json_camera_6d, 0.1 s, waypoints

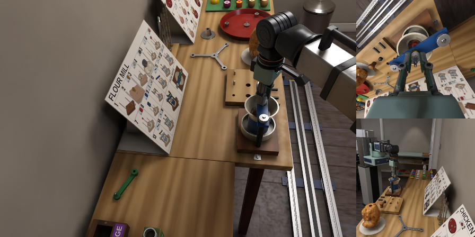R 256 -65 800, 11 63 76, -65 63 -42, 20. Camera 779, -11 -64 -76
{"arm": {"position": [0.256, -0.065, 0.800], "rotation": [0.749, 0.451, -0.485, -0.653, 0.628, -0.424], "gripper": 0.020}}

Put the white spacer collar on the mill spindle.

{"arm": {"position": [0.256, -0.065, 0.800], "rotation": [0.751, 0.446, -0.486, -0.650, 0.629, -0.428], "gripper": 0.038}}
